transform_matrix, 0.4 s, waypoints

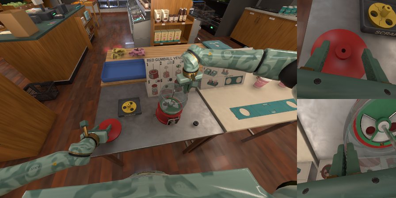R 507 -255 227, 2 -17 -98, -11 98 -17, 4. L 385 230 94, 77 -3 -64, -3 -100 1, 60. Base. Camera 128 -7 634, 64 -5 -77, -8 -100 0
right matrix: -0.994 -0.107 0.018 0.507 -0.109 0.979 -0.172 -0.255 0.001 -0.173 -0.985 0.227; gripper: 0.004
left matrix: 0.642 -0.033 0.766 0.385 -0.012 -0.999 -0.032 0.230 0.767 0.011 -0.642 0.094; gripper: 0.060
base: 0.000 0.000 0.000

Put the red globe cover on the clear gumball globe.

right matrix: -0.994 -0.108 0.016 0.507 -0.109 0.980 -0.166 -0.254 0.002 -0.166 -0.986 0.201; gripper: 0.000
left matrix: 0.642 -0.033 0.766 0.385 -0.013 -0.999 -0.032 0.229 0.767 0.010 -0.642 0.094
base: 0.000 0.000 0.001
